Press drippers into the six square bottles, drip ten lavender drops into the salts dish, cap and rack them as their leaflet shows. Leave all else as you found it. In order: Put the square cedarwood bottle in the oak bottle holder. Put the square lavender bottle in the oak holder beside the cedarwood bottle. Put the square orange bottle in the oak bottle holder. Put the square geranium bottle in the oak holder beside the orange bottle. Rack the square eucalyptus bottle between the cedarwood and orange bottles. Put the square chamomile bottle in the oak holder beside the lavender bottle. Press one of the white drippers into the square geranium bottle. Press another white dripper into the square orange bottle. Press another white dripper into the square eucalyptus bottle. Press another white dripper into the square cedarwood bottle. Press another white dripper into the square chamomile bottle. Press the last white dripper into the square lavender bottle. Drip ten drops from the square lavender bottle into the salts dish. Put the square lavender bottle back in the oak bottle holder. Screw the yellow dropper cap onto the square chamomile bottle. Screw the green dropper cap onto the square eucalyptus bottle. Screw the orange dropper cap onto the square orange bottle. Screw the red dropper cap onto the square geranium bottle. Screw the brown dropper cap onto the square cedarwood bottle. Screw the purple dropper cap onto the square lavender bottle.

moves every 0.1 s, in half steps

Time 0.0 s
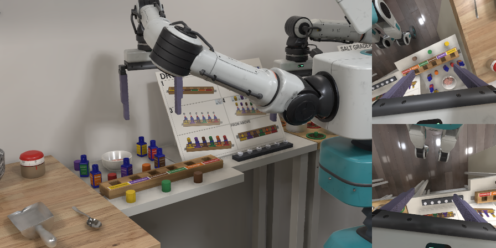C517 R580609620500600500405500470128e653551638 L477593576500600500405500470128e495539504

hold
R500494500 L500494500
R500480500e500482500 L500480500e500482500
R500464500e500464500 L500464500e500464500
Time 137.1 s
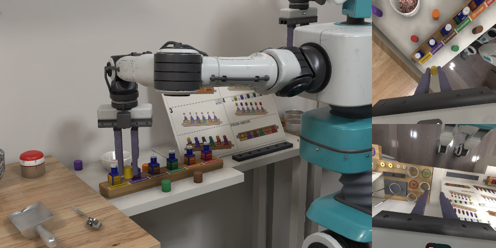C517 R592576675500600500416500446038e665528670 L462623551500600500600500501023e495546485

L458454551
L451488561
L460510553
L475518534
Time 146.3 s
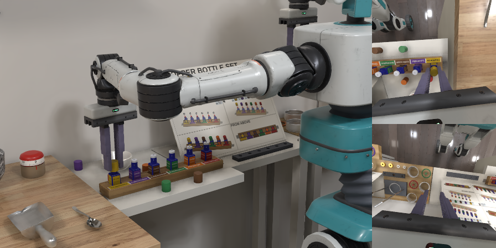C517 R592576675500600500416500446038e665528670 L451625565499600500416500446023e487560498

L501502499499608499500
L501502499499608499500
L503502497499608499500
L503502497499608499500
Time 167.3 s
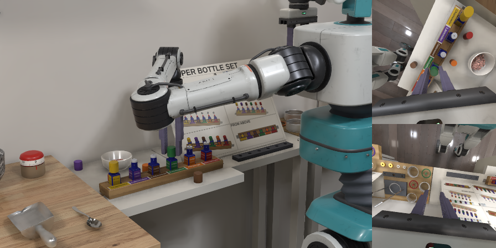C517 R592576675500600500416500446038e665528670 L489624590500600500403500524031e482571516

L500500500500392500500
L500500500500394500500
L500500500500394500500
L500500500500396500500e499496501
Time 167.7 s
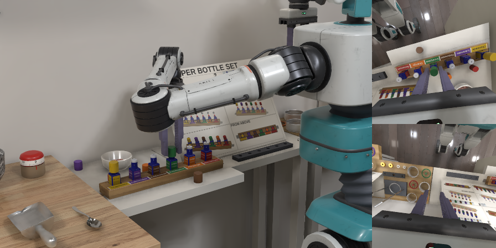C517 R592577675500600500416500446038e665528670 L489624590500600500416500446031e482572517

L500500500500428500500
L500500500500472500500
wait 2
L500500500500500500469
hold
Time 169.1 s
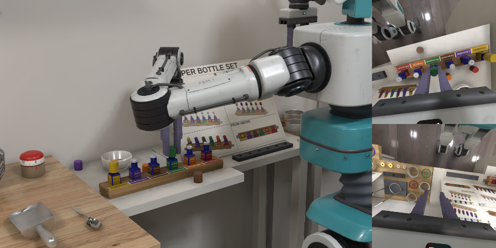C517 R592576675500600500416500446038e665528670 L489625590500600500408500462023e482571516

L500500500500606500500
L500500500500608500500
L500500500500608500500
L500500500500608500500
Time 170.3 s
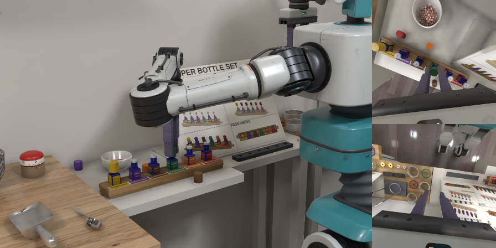C517 R592576675500600500416500446038e665528670 L489625590500600500539500592023e481569516

L500502500500608500500
L501502499500608500500
L499500499500604500500
L499500499500570500500
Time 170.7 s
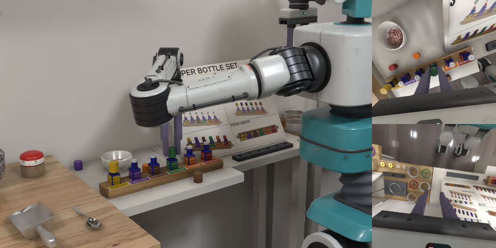C517 R592577675500600500416500446038e665528670 L489625590500600500596500528023e481569516

L500500500500528500500
hold
hold
L500500500500500500510
L499500499500500500508
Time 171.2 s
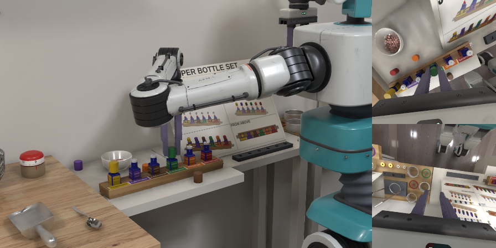C517 R592576675500600500416500446038e665528670 L489625590500600500597500523023e481569516

hold
L500500500
L501500501500484500500
L501500501500444500500
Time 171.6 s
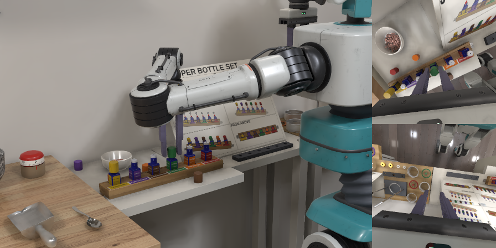C517 R592576675500600500416500446038e665528670 L489625590500600500596500527031e481569516

L500500500500410500500
L500500500500400500500
L500500500500398500500
L500500500500398500500
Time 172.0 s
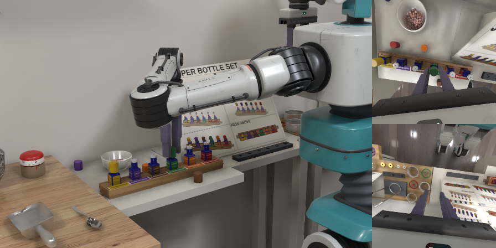C517 R592576675500600500416500446038e665528670 L489625590500600500554500584031e481570516

L500500500500398500500
L500500500500398500500
L499500499500398500500e500496500
L499500499500398500500
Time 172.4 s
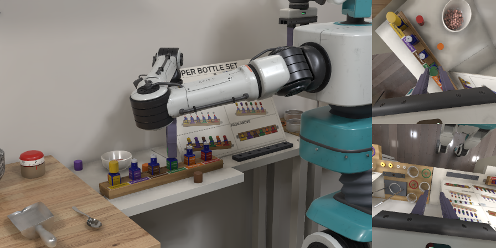C517 R592576675500600500416500446038e665528670 L489625590500600500479500598031e481570516

L500500500500398500500
L500500500500398500500
L500500500500398500500
L500500500500398500500
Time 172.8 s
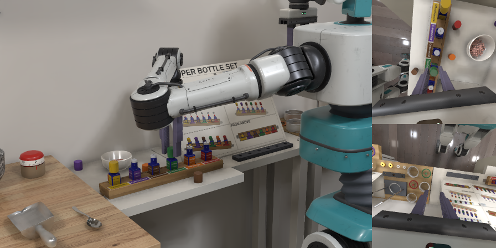C517 R592577675500600500416500446038e665528670 L489625590500600500416500555031e482571516

L500500500500398500500
L500500500500398500500
L500500500500398500500
L500500500500398500500
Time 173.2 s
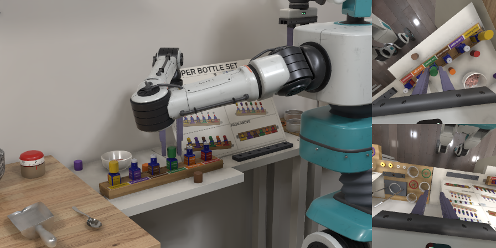C517 R592576675500600500416500446038e665528670 L489625590500600500402500480031e482572516

L500500500500398500500e499496501
L500500500500398500500
L500500500500414500500
L500500500500454500500
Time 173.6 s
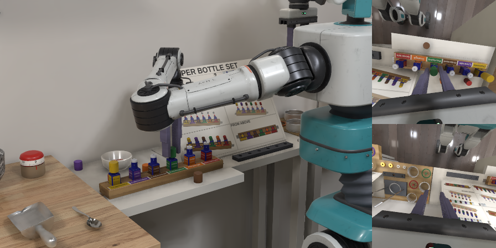C517 R592576675500600500416500446038e665528670 L489625590499600500440499420031e482572517

L500500500500486500500
hold
hold
L500500500501502499469
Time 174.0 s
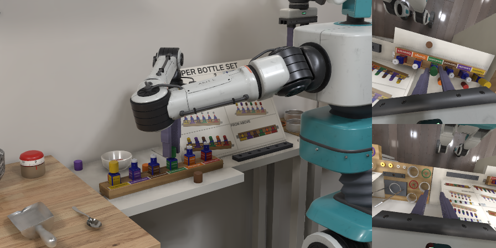C517 R592576675500600500416500446038e665528670 L489625590499600500445499416031e482572517

hold
L500500500500500500500
hold
hold
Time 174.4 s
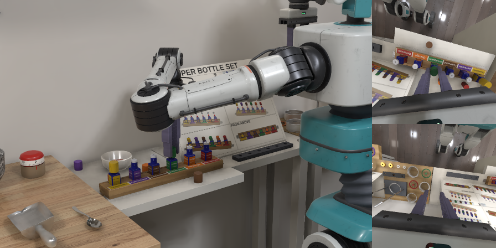C517 R592576675500600500416500446038e665528670 L489625590500600500445500416024e482572516

hold
L500500500500516500500
L500500500500554500500
L500500500500584500500
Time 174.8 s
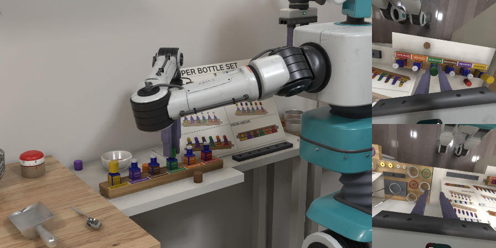C517 R592576675500600500416500446038e665528670 L489625590500600500430500428023e482572516

L500500500500596500500
L500500500500598500500
L500500500499598501500
L500500500499596501500
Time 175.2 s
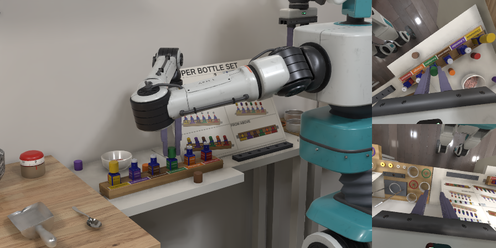C517 R592576675500600500416500446038e665528670 L489625590500600500401500484023e482571516

L500500500500596500500
L499500499500598500500
L499500499500598500500
L500500500499598501500
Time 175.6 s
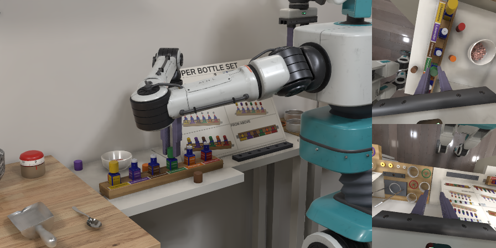C517 R592576675500600500416500446038e665528670 L489625590500600500417500555023e482571516

L500500500499598501500
L499500499499598501500e499492499
L499500499500598500500
L499500499500598500500
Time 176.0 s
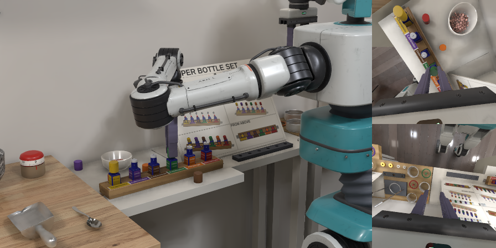C517 R592576675500600500416500446038e665528670 L489625590500600500486500599023e481570516

L499502499499598501500
L499502499499598501500
L501500499499598501500
L500500500500590500500
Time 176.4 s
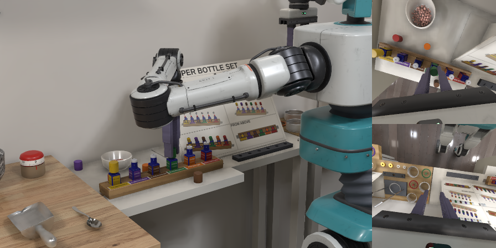C517 R592577675500600500416500446038e665528670 L489625590500600500549500587023e481570516

L499500499500576500500
L499500499500560500500
L499500499499546501500
L500502500499534501500
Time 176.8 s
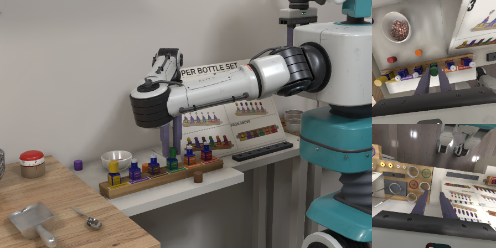C517 R592577675500600500416500446038e665528670 L489625590500600500587500548024e481570516

L500502500500518500500
hold
hold
L501502499500504500515
hold
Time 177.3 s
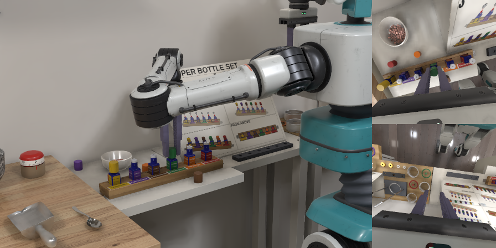C517 R592577675500600500416500446038e665528670 L489625590500600500590500543023e481570516

hold
L500500500
L499492501500490500500
L497474503500460500500
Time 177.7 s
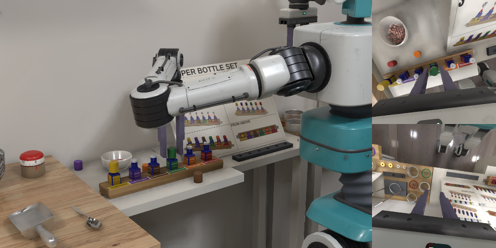C517 R592576675500600500416500446038e665528670 L489625590500600500590500544038e481570516

L494458503500432500500
L490454504500416500500
L482456507500408500500e495486514
L473464510500406500500
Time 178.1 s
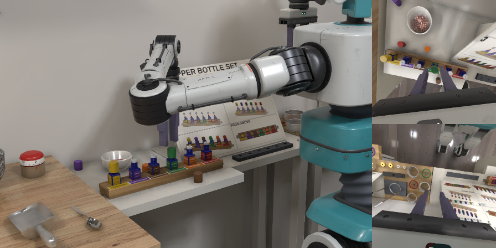C517 R592576675500600500416500446038e665528670 L487617591500600500557500583038e481568518

L463474512500406500500
L456488516500404500500
L452502518500404500500
L456516516500406500500
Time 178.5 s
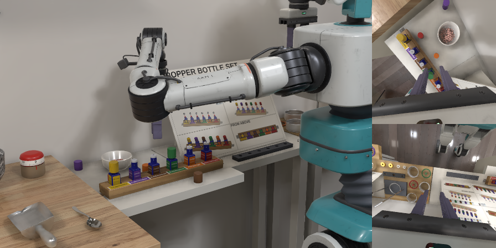C517 R592576675500600500416500446038e665528670 L477612594500600500478500598038e480568523

L465528513499406501500
L475536509499406501500
L482544507501406501500
L487552504501404501500
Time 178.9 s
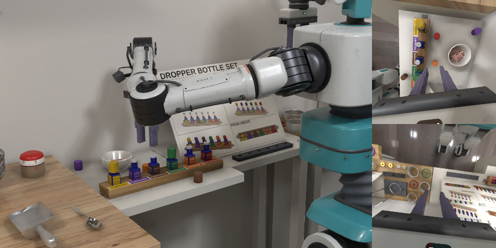C517 R592576675500600500416500446038e665528670 L471620596500600500419500559038e480571524

L493550501500412500500
L497542500500432500500
L499530501501454501500
L500514500501478501500
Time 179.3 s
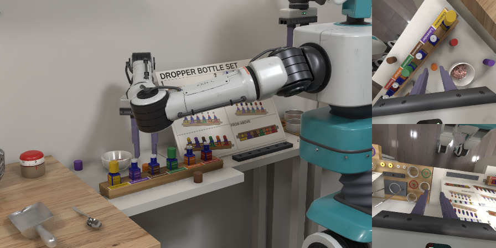C517 R592576675500600500416500446038e665528670 L470629597500600500401500513038e481574523

L500502500500494500500
hold
hold
hold
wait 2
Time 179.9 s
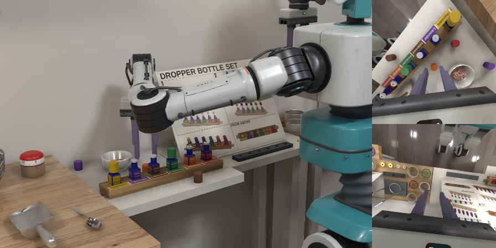C517 R592576675500600500416500446038e665528670 L470630597500600500400500507038e481575523

L500520500
L500540500
L500546500
L500538500
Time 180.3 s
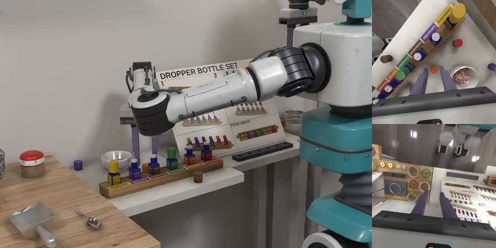C517 R592576675500600500416500446038e665528670 L470637597500600500400500507038e482576523

L500522500
hold
hold
hold
L500500500500500500462
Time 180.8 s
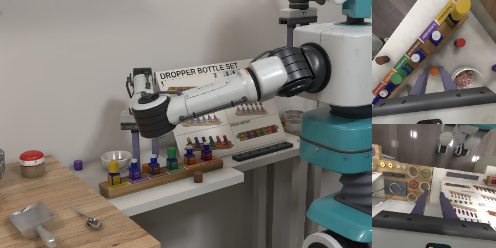C517 R592576675500600500416500446038e665528670 L470639597500600500400500507038e482577523

hold
hold
hold
hold
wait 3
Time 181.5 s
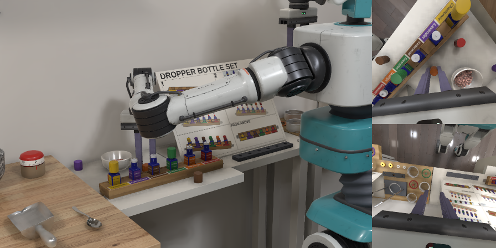C517 R592576675500600500416500446038e665528670 L470639597500600500400500507023e482577523

L500478500e497488500
L501452501500498500500e494480503
L504428501499488501500
L513414501500472500500
